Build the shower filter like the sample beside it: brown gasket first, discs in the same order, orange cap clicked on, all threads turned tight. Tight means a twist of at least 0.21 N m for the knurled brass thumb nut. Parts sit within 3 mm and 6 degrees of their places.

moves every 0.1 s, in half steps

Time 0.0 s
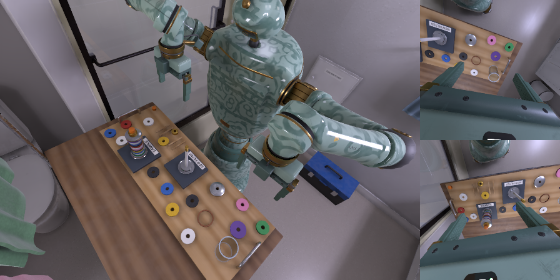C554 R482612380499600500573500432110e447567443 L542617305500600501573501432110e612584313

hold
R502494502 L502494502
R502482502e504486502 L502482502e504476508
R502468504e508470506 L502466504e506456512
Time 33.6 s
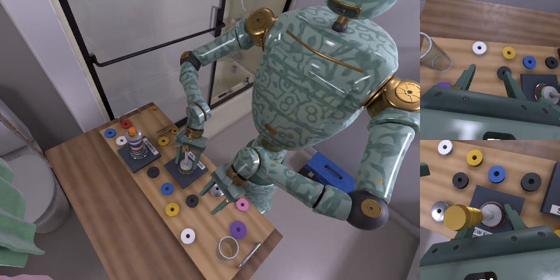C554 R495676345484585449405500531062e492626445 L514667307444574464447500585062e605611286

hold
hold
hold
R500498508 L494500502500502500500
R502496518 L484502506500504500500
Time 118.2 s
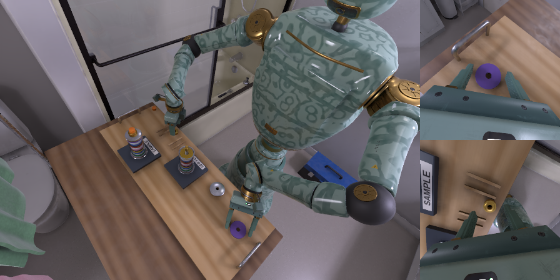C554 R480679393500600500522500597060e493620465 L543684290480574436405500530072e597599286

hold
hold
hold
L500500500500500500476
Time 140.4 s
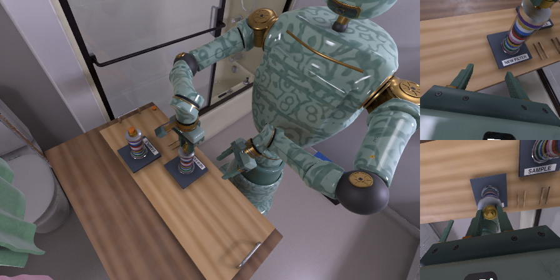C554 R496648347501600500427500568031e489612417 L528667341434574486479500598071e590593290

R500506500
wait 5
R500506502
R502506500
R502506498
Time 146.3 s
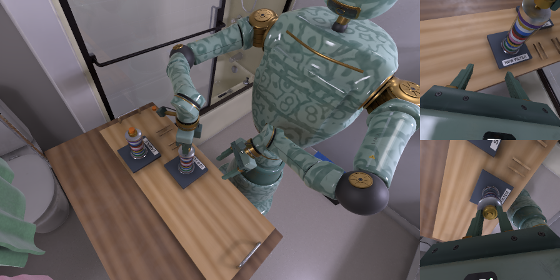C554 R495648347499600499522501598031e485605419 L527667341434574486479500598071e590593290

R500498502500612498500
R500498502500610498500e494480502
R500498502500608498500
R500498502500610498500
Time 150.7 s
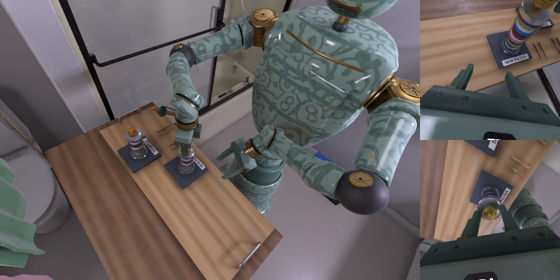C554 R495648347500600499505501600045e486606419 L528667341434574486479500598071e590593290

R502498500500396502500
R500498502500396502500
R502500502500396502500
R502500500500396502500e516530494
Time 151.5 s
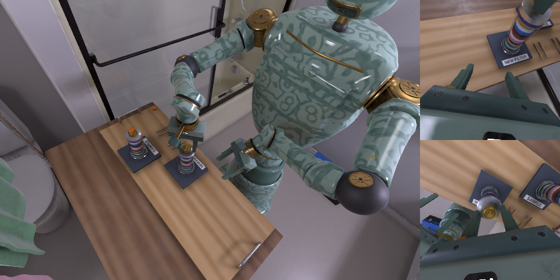C554 R495648347500600499400500502045e490614417 L528667341434574486479500598071e590593290

R502498502500436500500
R502500500500476500500
hold
hold
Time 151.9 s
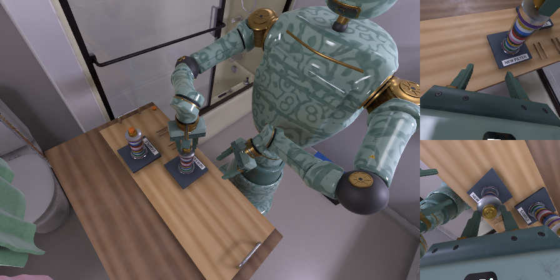C554 R496648347500600499404500473045e490615417 L528667341434574486479500598071e590593290

R502498500500502500480
R504498500500508500500
R502498498500544500500
R502498498500584500500
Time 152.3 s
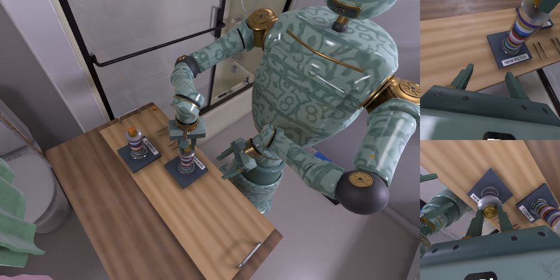C554 R496648347500600499401500487031e490614417 L527667341434574486479500598071e590593290

R502498500500604500492
R502498500500606500500
R502498500500606498500e490478504
R502498498500604498500
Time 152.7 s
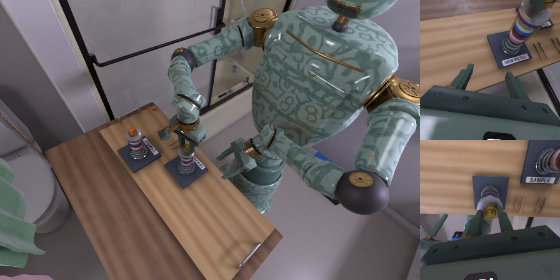C554 R496648347500600499421500562031e487608418 L527667341434574486479500598071e590593290

R502498498500604498500
R502498498498606498500
R500498500498606498500
R500498500500606498500e494482502
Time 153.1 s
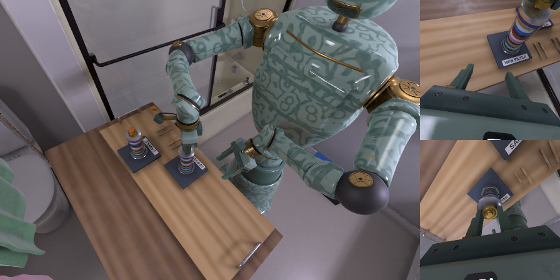C554 R496648347500600499490501599031e484602419 L527667341434574486479500598071e590593290

R502498500500606500500
R502498500500604500500
R502498500500604498500
R502498500500606498500
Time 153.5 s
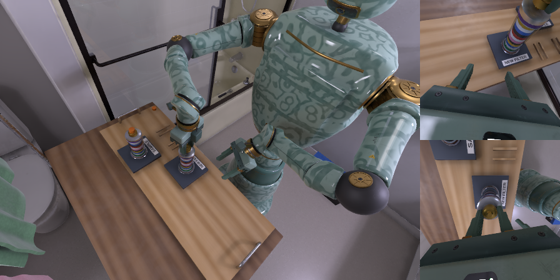C554 R496648347500600499565501576031e483598419 L527667341434574486479500598071e590593290

R502498500500606498500
R502498500500604498500
R502498502500606498500
R504498502500606496500
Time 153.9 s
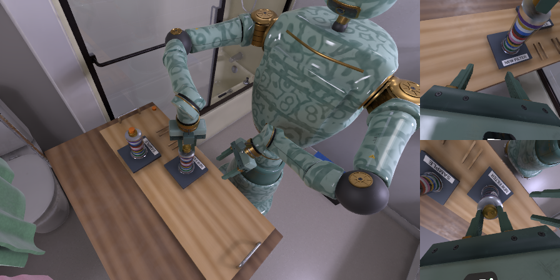C554 R495649347499600499600501506031e482592419 L527667341434574486479500598071e590593290

R504498502500604496500e498484500
R504498500500606496500
R504498500500604496500
R504498500500606496500
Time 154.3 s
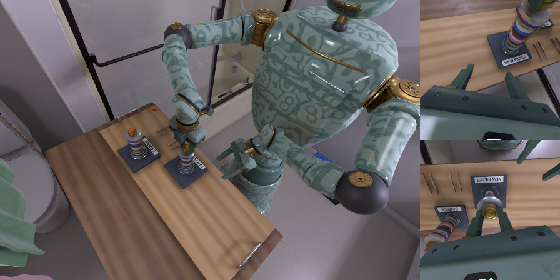C554 R495649347499600499580500440031e482587419 L527667341434574486479500598071e590593290

R506498500500604498500
R506498500498606498500
R506498500498606498500
R506498500500604496500
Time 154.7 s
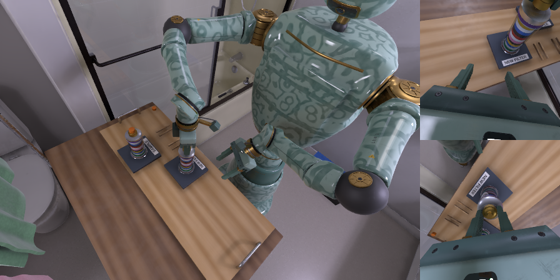C554 R495649347499600499502499400031e482582418 L527667341435574486479500598071e590593290

R506498498500604496500
R506498498500598498500
R506498498500562498500
hold
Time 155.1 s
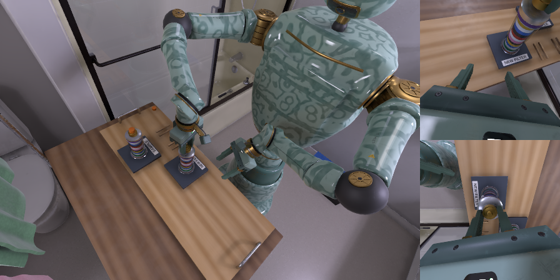C554 R495649347499600499443499418031e482577417 L527667341434574486479500598071e590593290

hold
hold
R502498500500500500500
hold
hold
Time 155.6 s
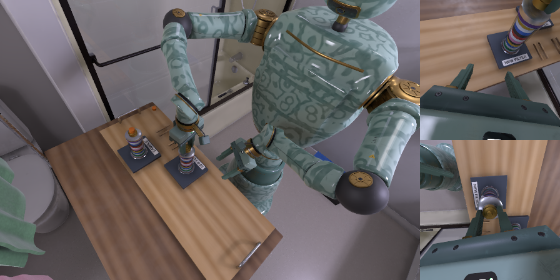C554 R495649347499600499439499421031e482577417 L527667341434574486479500598071e590593290

hold
R502498500500500500500
hold
hold
hold
R500498500500500500513
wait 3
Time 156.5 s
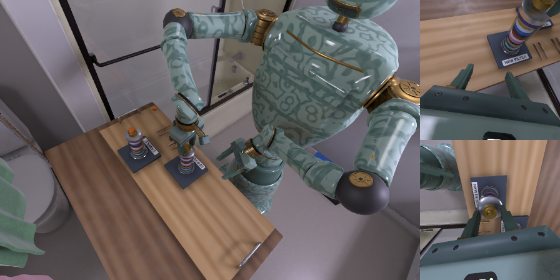C554 R495649347499600499439499421044e482577417 L528667341434574486479500598071e590593290

R502500502500488500500
R504500500498450500500
R506500498498414500500
R504500500500400502500
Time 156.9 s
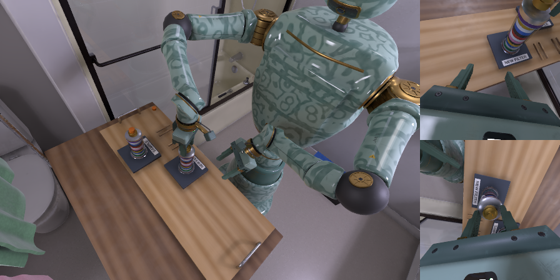C554 R496649347500600499470499405044e482579418 L528667341434574486479500598071e590593290

R502498500500396502500
R500498500500398502500
R500500500500398502500
R500500500500396502500
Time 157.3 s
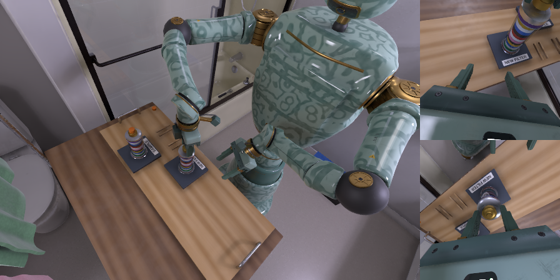C554 R496648347500600499537499407044e482584418 L527667341434574486479500598071e590593290

R500500502500396502500
R500500502500398502500
R502500500500398502500
R502500500500398502500
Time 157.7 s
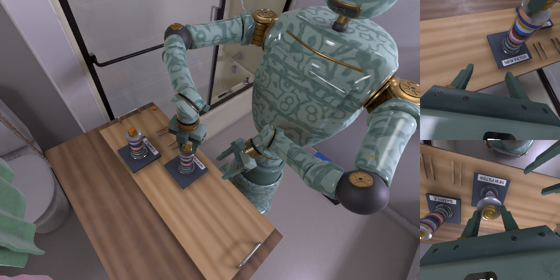C554 R496649347500600499596500471044e482589419 L527667341434574486479500598071e590593290

R500498500500398502500e504528500
R500498502500396502500
R500500502500396502500
R500500500500398502500
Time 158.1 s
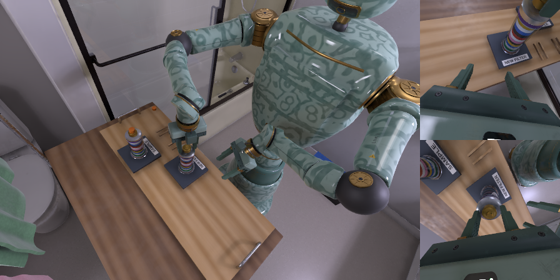C554 R496649347500600499592500538044e483595419 L527667341434574486479500598071e590593290

R500500500500398502500
R500500500500398502500
R502500500500398502500
R502498500500398502500
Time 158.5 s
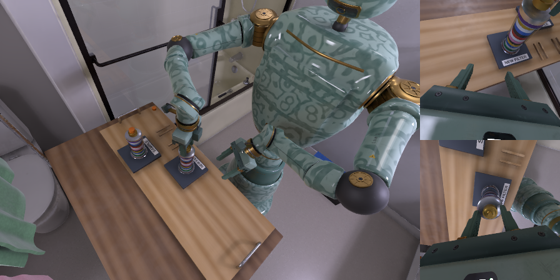C554 R496649347500600499539501592044e484599419 L527667341434574486479500598071e590593290

R500500502500398502500e508530498
R500500502500398502500
R500500500500396502500
R500498500500398502500
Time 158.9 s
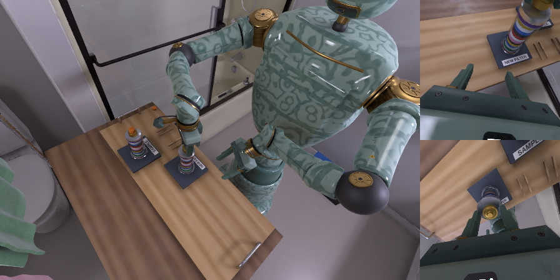C554 R496649347500600499453501588044e485605418 L527667341434574486479500598071e590593290

R502500502500398500500
R502500502500398500500
R500500500500396502500e512528496
R500498500498396502500
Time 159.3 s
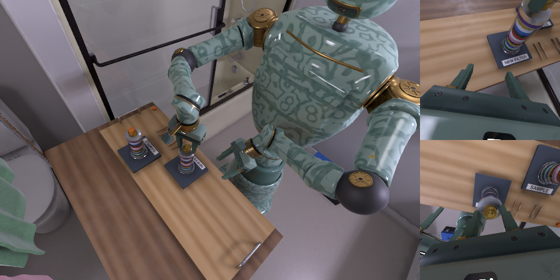C554 R496649347500600499404500529044e487610418 L527667341434574486479500598071e590593290

R502498500500398502500
R500500502500398502500
R500500500500398500500e518530494
R502500500500396500500
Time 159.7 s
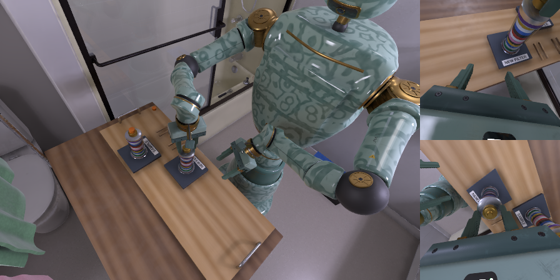C554 R496649347500600499407499462044e490615417 L528667341434574486479500598071e590593290

R502500500500406502500
R500500500500446502500
hold
hold
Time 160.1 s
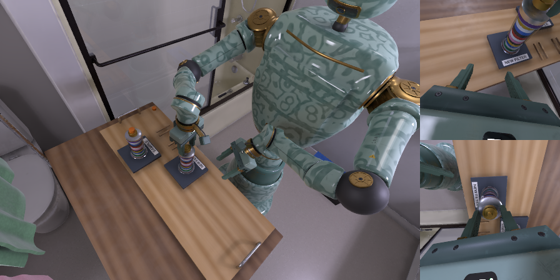C554 R496649346500600499440499420044e492618416 L527667341434574486479500598071e590593290

R502498502500500500480
hold
R502498502500508500500
R504498502500544500500
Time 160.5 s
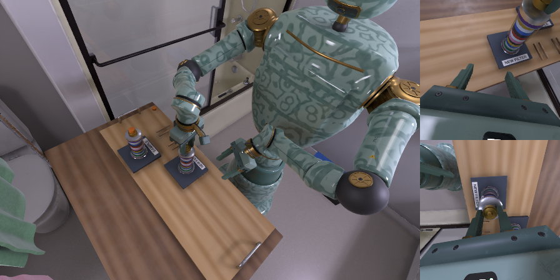C554 R496649347500600499439499421031e492618416 L527667341434574486479500598071e590593290

R504498502500582500492e488482506
R504498502500600498500
R504498502500606498500
R504498502500606498500
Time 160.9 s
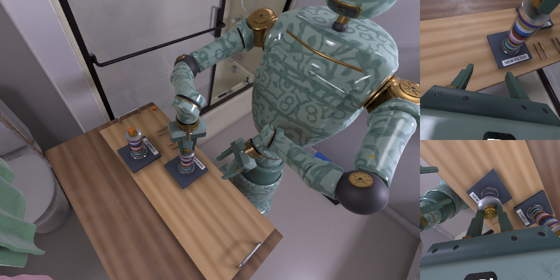C554 R496649347499600499402499478031e489613417 L527667341434574486479500598071e590593290

R504498502500604498500e488478504
R504498502500604498500
R504498502500606496500
R504498502500604496500
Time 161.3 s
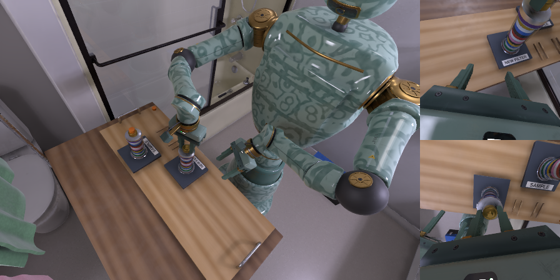C554 R496649347499600499416500554031e486608418 L527667341434574486479500598071e590593290

R504498502500606498500
R504498500500606498500
R504498500500604498500e494482502
R504498500500604498500
